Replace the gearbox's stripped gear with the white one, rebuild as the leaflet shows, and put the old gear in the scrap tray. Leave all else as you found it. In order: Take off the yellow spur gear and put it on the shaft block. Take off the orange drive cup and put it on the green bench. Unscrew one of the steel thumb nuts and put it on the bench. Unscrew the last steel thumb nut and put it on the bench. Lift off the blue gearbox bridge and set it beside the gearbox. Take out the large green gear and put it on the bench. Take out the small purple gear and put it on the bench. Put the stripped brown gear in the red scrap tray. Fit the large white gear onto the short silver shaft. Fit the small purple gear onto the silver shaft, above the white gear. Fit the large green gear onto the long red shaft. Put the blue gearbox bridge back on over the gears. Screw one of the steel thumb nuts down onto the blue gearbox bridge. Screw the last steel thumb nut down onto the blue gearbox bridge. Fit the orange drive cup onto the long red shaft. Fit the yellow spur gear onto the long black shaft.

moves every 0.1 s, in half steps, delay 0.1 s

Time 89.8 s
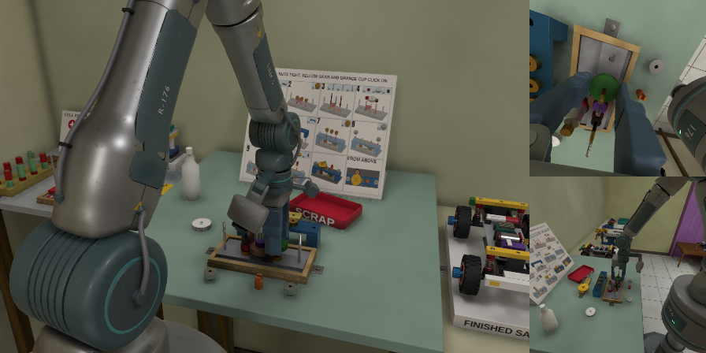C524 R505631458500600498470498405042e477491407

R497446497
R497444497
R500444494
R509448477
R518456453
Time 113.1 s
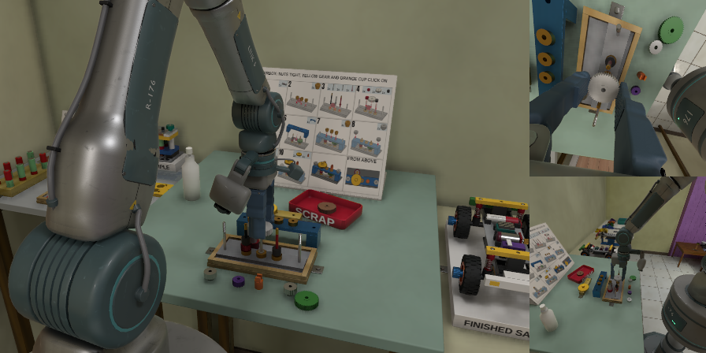C524 R497625460499600498470498405044e471488404

R499498498
R499500498
R497502500
R496506498
R497508497
R497508497
R499508498
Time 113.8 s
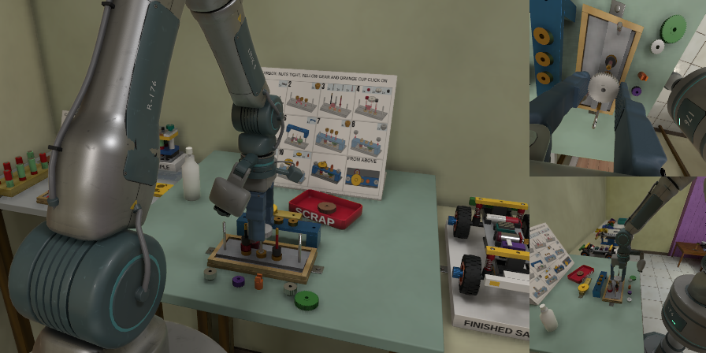C524 R497627460499600498470498405044e472489405

R499508498
R499508498
R499508498
R497508497
R497508497
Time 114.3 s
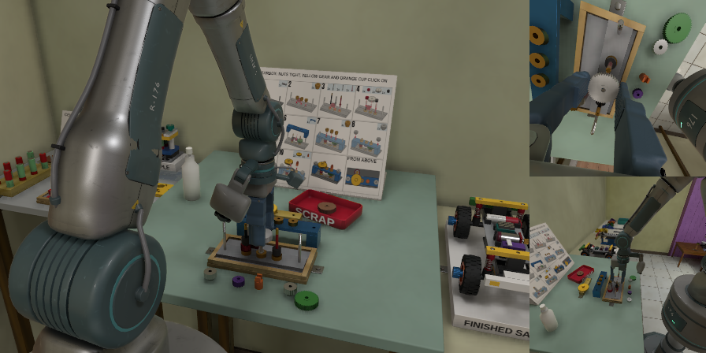C524 R497630460499600498470498405044e473490407

R499508498
R499508498
R499508498
R497508497
R497508497
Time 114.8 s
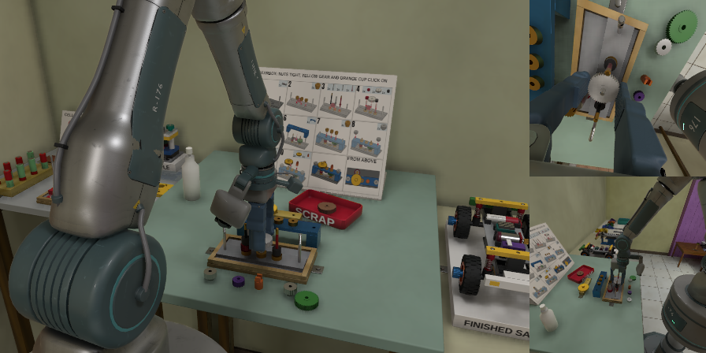C524 R497633460499600498470498405044e474491410

R499508498
R499508498
R499508498
R497508497
R497508497
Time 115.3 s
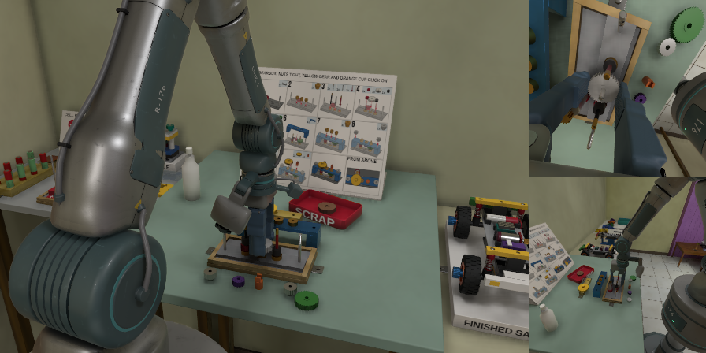C524 R497636460499600498470498405044e475493412

R497504497
hold
R499498498
hold
hold
